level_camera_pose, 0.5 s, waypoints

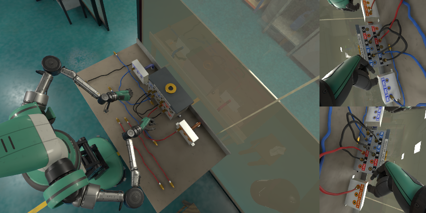R 69 1173 314, 80 59 -6, 8 -1 100, 7, tips 15 31 124, 15 62 125, 6 43 74, -10 40 66, -22 39 59. L -116 1174 558, 21 59 78, -97 0 26, 6, tips 15 -32 124, 15 -63 126, 7 -43 74, -10 -40 66, -21 -39 60. Base. Camera 1354, 8 93 36, 100 -9 0
R517793329580559494508499600007t500500500i500500500m500500500r500500500l500500500 L471794390521559578403500526006t500500500i500500500m500500500r500500500l500500500 B500500500

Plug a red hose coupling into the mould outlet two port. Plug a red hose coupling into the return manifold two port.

R517793328580559494508499600007 L471793389521559578403500526006i500500499r500500499l501500499 B501422501
